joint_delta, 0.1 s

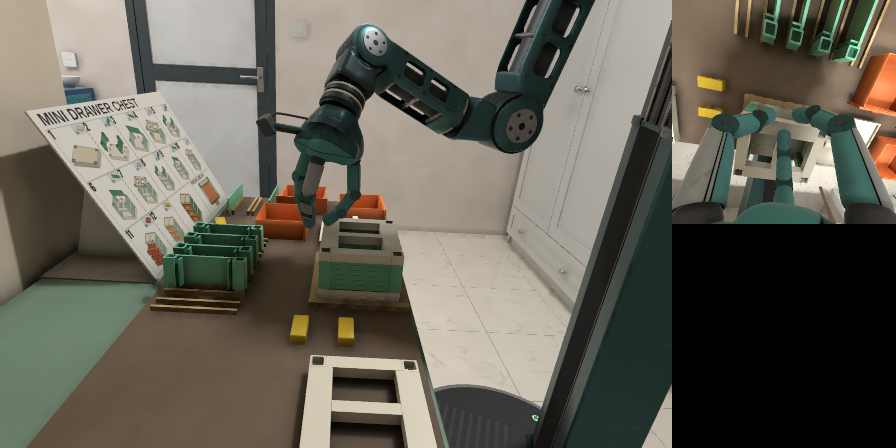R joints -34 7 111 31 -87 123, 380 263 132, 17 4 -98, 9 -100 -3, 24, tips 0 -19 153, 17 10 152, -18 10 152. Torso joints 738. Base. Camera 138 769 345, 35 -86 -38, -92 -40 5

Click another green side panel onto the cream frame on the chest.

R474599363414597673500t500500500i500500500m500500500 B500500500
